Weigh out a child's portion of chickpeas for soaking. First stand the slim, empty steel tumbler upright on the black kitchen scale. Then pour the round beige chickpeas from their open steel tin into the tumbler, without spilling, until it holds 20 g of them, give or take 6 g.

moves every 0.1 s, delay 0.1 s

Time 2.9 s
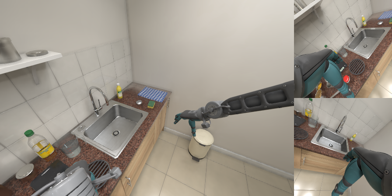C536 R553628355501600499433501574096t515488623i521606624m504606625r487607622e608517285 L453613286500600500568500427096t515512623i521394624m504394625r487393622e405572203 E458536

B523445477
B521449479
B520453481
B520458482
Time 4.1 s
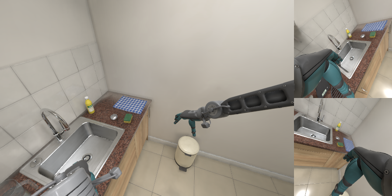C536 R553628355501600499433501574096t515488623i521606624m504606625r487607622e608517285 L453613286500600500568500427096t515512623i521394624m504394625r487393622e405572203 E458536

hold
hold
R500502500 L500502500
R500507500e500507500 L500507500e500507500
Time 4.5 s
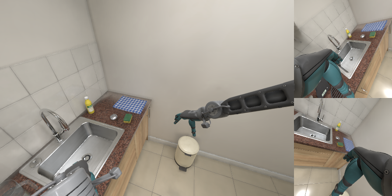C536 R553628355501600499433501574096t515488623i521606624m504606625r487607622e608517285 L453613286500600500568500427096t515512623i521394624m504394625r487393622e405572203 E458536

R500515500e500516499 L500515500e500515500
R500522500e500523499 L500522500e500522500
R500526500e500525502 L500526500e500526500
R500527500e500524504 L500528500e500526500
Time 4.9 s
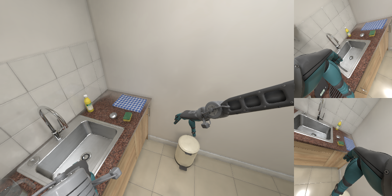C536 R553628355501600499433501574096t515488623i521606624m504606625r487607622e608517286 L453613286500600500568500427096t515512623i521394624m504394625r487393622e405572203 E458536

R500524500e499522503 L500525500e500523500
R500521500e499521500 L500521500e500520500
R500521500e500521499 L500520500e500521500
R500522500e500522500 L500522500e500522500
